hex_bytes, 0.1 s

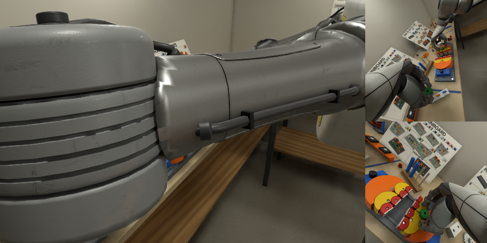R 10 454 862, 0 100 0, -91 0 42, 35, tips 14 24 134, 26 76 135, 6 75 135, -11 45 67. L -141 349 572, 0 100 0, 6 0 -100, 16, tips 16 -34 134, 26 -66 136, 6 -66 135, -11 -47 60. Base. Camera 533, 0 45 89, 100 0 0

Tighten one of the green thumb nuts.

8028027EC8017FF7ABAA4800800800800800800800800800800800800800800800800800800FD8800800800800800800800800800800800800800800800
